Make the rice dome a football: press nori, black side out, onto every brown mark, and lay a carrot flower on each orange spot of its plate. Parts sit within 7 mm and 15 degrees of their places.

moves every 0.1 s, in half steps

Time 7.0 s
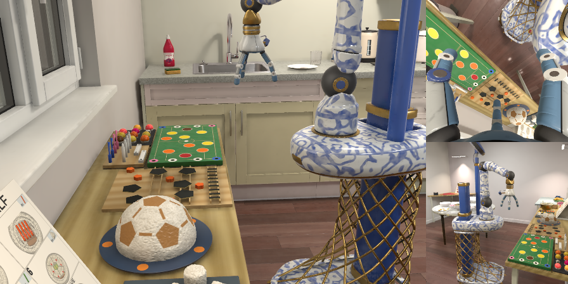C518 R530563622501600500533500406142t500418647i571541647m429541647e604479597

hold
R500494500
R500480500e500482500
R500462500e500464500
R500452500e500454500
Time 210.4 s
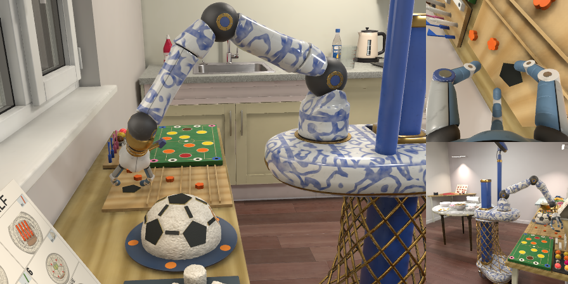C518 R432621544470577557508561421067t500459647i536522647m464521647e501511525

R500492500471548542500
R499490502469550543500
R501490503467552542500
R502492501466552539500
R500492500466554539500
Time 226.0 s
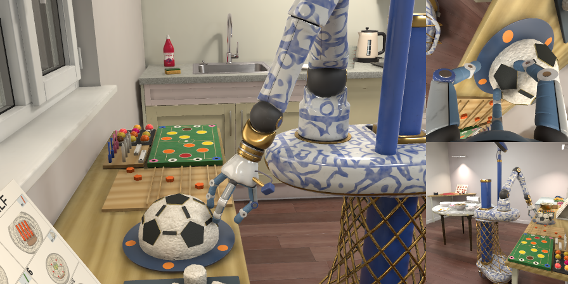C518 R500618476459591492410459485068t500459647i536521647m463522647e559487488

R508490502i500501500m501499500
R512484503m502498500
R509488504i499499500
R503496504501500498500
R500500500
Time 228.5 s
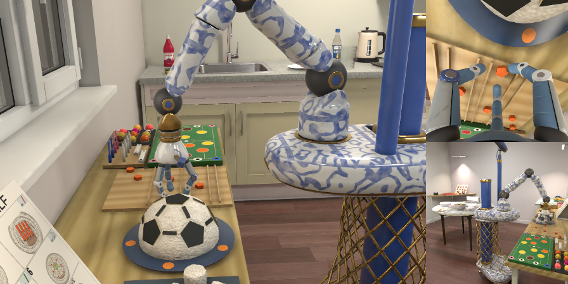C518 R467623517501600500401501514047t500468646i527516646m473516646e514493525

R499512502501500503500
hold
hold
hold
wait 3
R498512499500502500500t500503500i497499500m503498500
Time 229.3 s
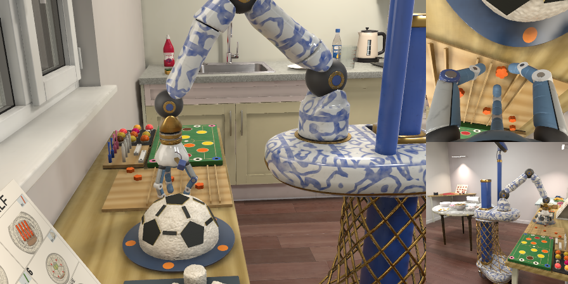C518 R467624517500600501401500514047t500468646i527516646m473516646e513494524

R498524499t500508500i492496500m507495500
R498520499t500511500i490494500m510494500
Rt500501499i498499499m502499499
Rt500502499i497498498m504498498
Rt500502499
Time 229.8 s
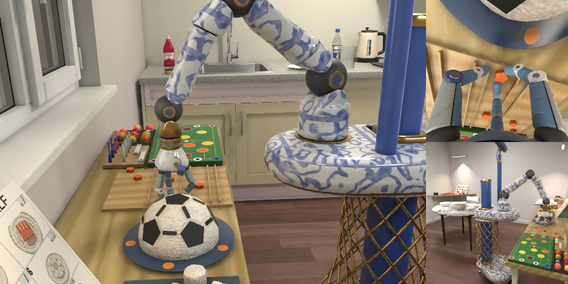C518 R467627517500600501401500515031t500475646i520512645m480511645e511496524

Rt500504499i496498499m504498499
hold
Rt500503500
Rt500502500
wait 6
R500488500
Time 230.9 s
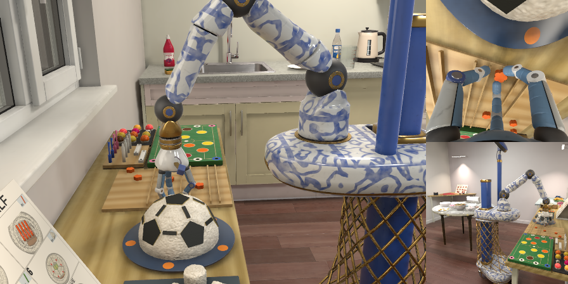C518 R467627517500600501401500515027t500477646i519510645m481510645e511496524

R499474497500502500500
R501456494500504500500
R501442489500510500500
R502428477500522500500
R502418463500534500500
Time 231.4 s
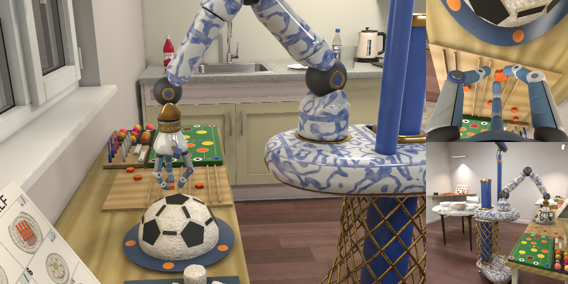C518 R467613514500600501403500526027t500479646i519510645m481510645e518489523

R502416445500542500500
R502422430500546500500
R504436418501548498500
R505446410501548498500
R504458402500548500500
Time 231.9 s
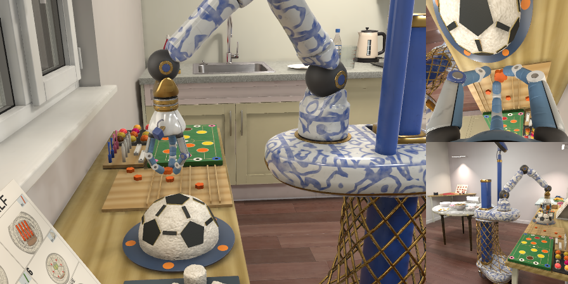C518 R468595494500600501422499563027t500479646i519510645m481510645e529484514

R504470398500548500500
R506482394498550499500
R504492393498550499500
R506504394500548500500
R506514394500548500500
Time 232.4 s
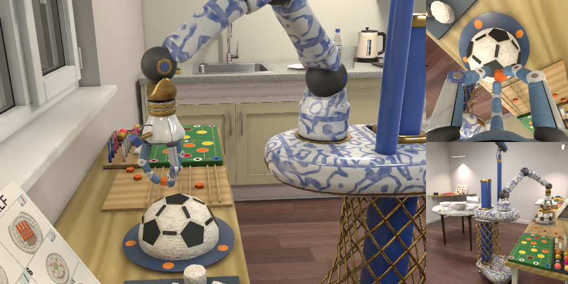C518 R469592466501600502457499590027t500479646i519510645m481510645e532489500

R504528398499550502500
R505542405499550502500
R506558417497548501500
R505570429497546501500
R502578450499542502500
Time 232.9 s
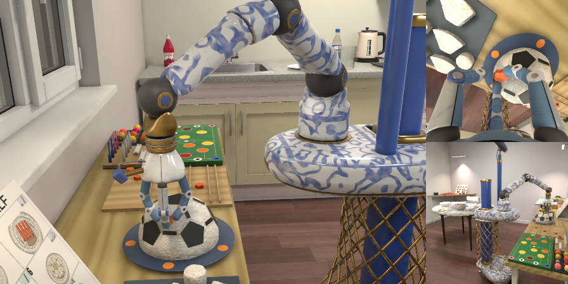C518 R470606444500600501498499600027t500479646i519510645m481510645e531505485

R502582468499534502500
R502576486497524501500
R502564496497514501500
R502546505
R502530505500502500500
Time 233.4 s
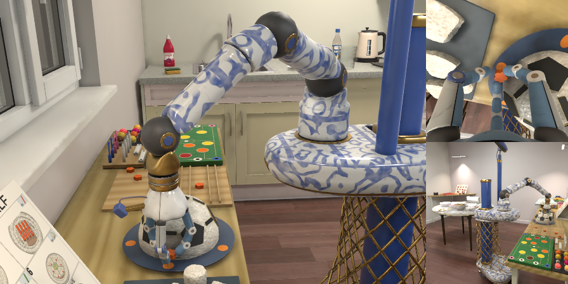C518 R471622442500600501514499599027t500479646i519510645m481510645e529516479

R500516504
hold
hold
R500498500
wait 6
R497504501500498500500
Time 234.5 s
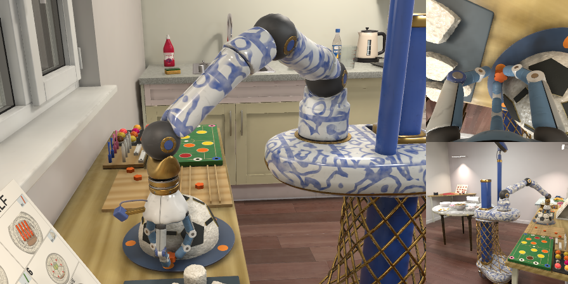C518 R471624442500600501514499599027t500479646i519510645m481510645e528517479

R494508499
R492510498500498500500
R494510499
R497510501
R500510500
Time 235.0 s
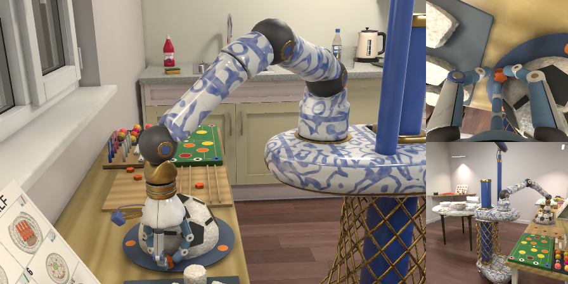C518 R469626442500600501513499599027t500479646i519510645m481510645e527520478

R500508500
R500506500
hold
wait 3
Rt500499500i499500500m501500500
Rt500495501i503502501m497502501
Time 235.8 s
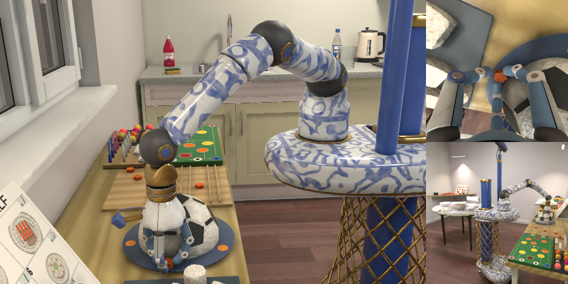C518 R469627442500600501513499599027t500478646i519510645m481510645e527520478

Rt500491501i507505501m492505501
Rt500491501i508505501m491506501
hold
hold
hold
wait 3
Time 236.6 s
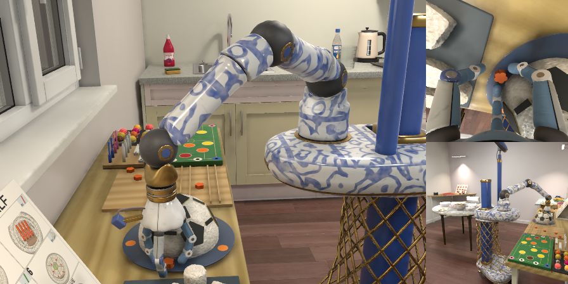C518 R469628442500600501513499599047t500468647i527516647m472516647e527520478

R500498500
R500494500
R501486498
R501476498
R500460500500496500500
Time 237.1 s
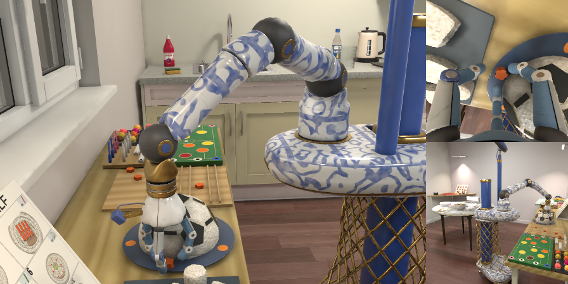C518 R470624441500600501512499599048t500468647i527516647m472516647e527519478

R501442503500494500500
R502426514500488500500
R506416534500478500500
R509414555500470500500
R513420575500464500500
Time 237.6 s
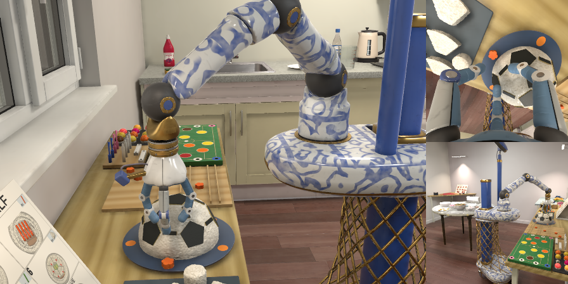C518 R471604450500600500495500600048t500468647i527516647m472516647e531504485

R515434589500460500500
R517446599503460499500
R518458606503460499500
R518468611503460499500
R518478612501460498500
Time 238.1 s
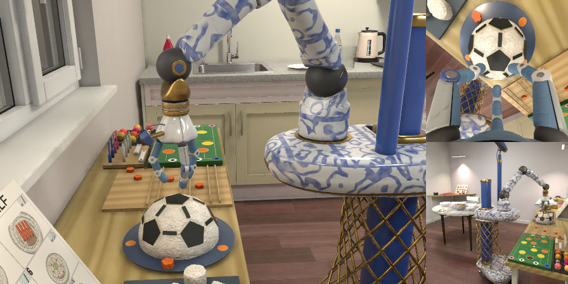C518 R476593476499600500460500592048t500468647i527516647m472516647e537485502

R518486612501460498500
R519494613503460499500
R519500615503462499500
R519506615503462499500
R518514612501460498500
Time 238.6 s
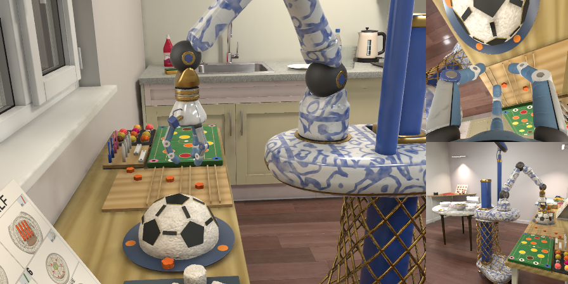C518 R481592505500600500431500572048t500468647i527516647m472516647e540476519

R518524611501460498500
R517532610503460499500
R517542605502460501500
R515554598502460501500
R514568586500464500500
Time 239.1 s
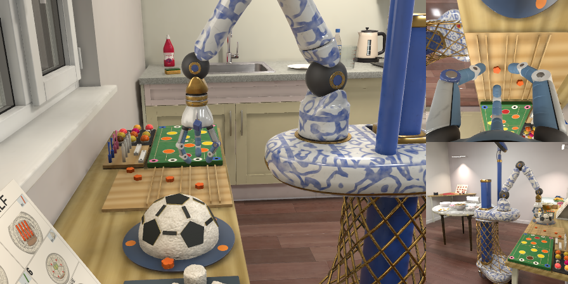C518 R485603532500600500410500543048t500468647i527516647m472516647e536475530

R511578570501468498500
R509578551503474499500
R505572531502484501500
R504558515500492500500
R501542507
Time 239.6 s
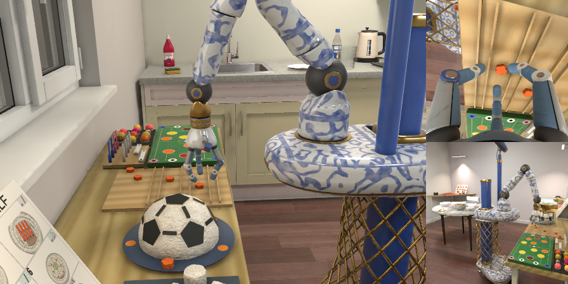C518 R487620542501600500404501528048t500468647i527516647m472516647e521484537

R499526502
R500510500501500503500
hold
hold
R500500500
hold
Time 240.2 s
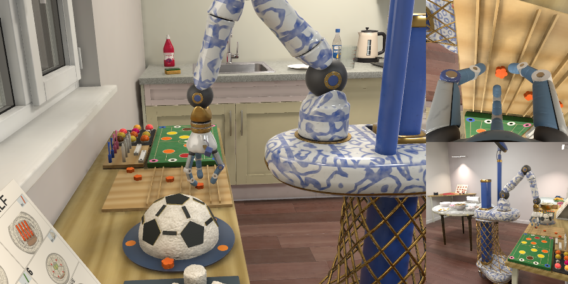C518 R487624542500600501404500527048t500468647i527516647m472516647e519486537

hold
hold
R500512500t500506500i495497500m505497500
R498522499t500512500i490495500m510494500
R498520499t500512500i490494500m510494500
Rt500503499i496498499m503498499
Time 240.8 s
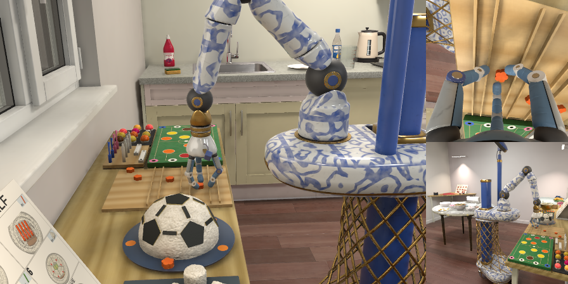C518 R487626542501600501404500528030t500477647i520511647m480512647e517488537

R500506500500500500500t500504498i496498498m504498498
R497506501t500505498i496498498m504498498
Rt500505500i496498499
hold
hold
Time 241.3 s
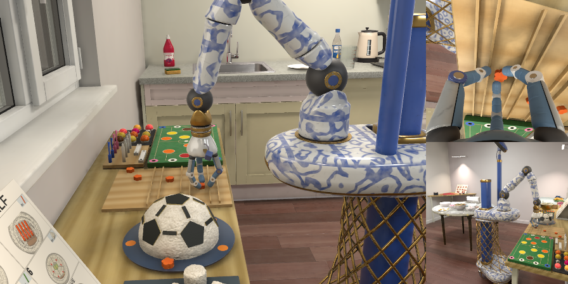C518 R487626542501600500404501527025t500479646i517509646m482510646e516488537

Rt500503499
hold
hold
R497492501
R499480497
R505462489
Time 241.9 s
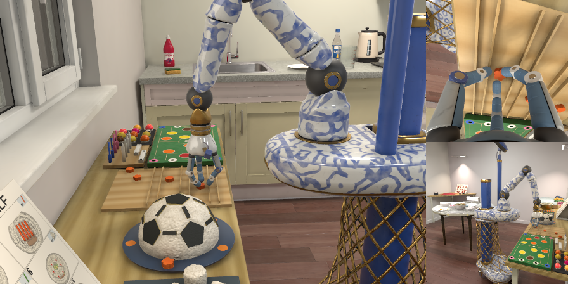C518 R487625541501600501404501527021t500481646i515509645m484509645e518487537

R513448477t500502500m502499500
R524442458500502500500t500499501i501501501m499501502
R534444438500504500500t500499501i500500501m499501501
R540450421500506500500t500502499i497498499m502499499
R540460411500506500500t500500501i501500501m500500501
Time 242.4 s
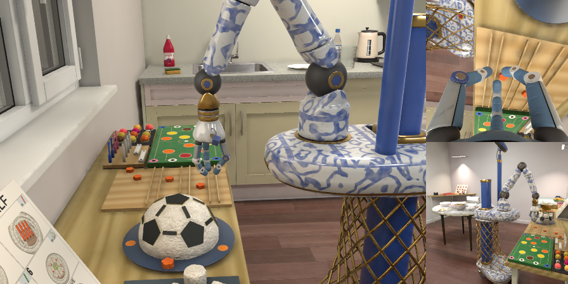C518 R492612531500600501404500529021t500482646i515509646m484510646e533477530

R538470405498506499500t500499501m500500501
R536476402499506497500
R533482398t500499500
R527488396500504500500
R524494394500506500500
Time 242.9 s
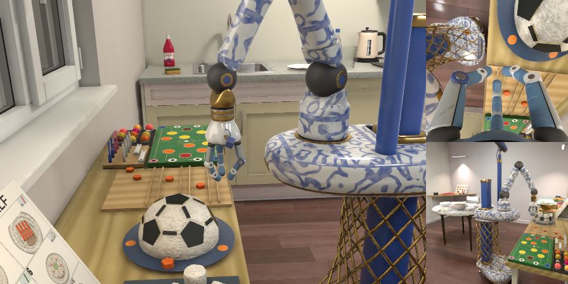C518 R502605503500600501406500534021t500481647i516509647m484509647e544474519

R519500394498506499500
R515506394498506499500
R510512394498506499500
R503520395498506499500
R495528398497506501500
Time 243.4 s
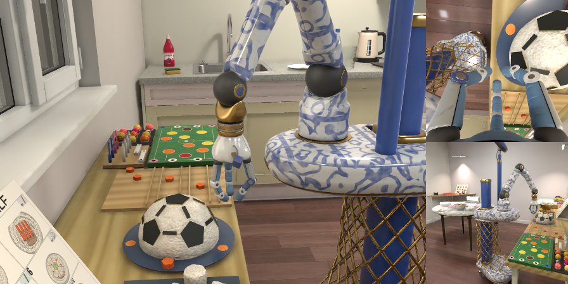C518 R505607476501600501408500540021t500481647i516509647m484509647e545480505

R489540411
R485550429499504502500
R483554452
R484552473
R489542490
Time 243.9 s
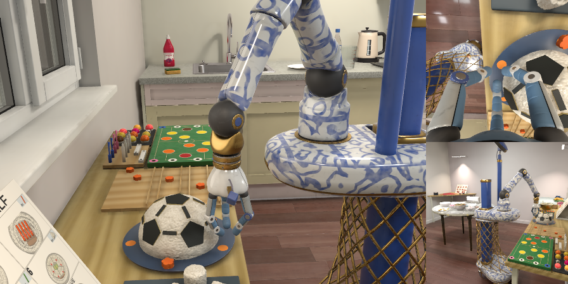C518 R502620459500600502409499542021t500481647i516509647m484509647e539492491

R492530498
R496514500
hold
hold
hold
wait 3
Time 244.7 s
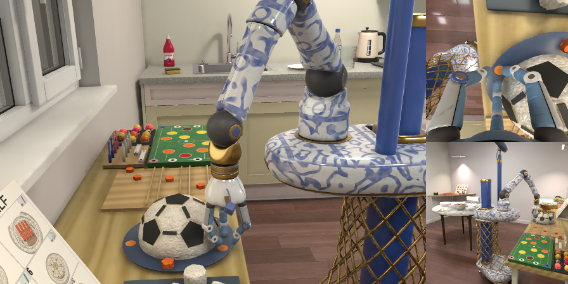C518 R501624459500600501409499542021t500481647i516509647m484509647e537495489

R502488501t500495500i505503500m495503500
R504474500t500489500i509506500m490505500
R507454503499500497500i509506500m490505500
R506440510
R504426524499498497500m497502500
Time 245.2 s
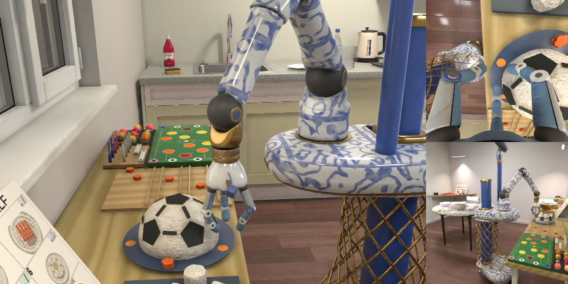C518 R502613460501600500409500542043t500470647i525515647m474515647e540489494

R504420539500496496500t500499500
R498424561499496493500
R490434577497496492500
R483446592497494492500
R482458600500494491500
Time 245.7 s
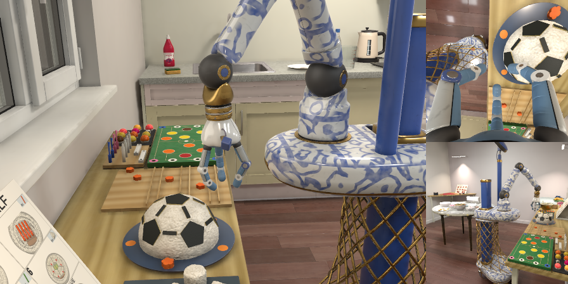C518 R500596479506600498408506538045t500470647i526515647m473515647e545477511

R480470603500494491500
R476482606499496493500
R475490608499496493500
R474498607499496493500
R474508607500494491500e475504524
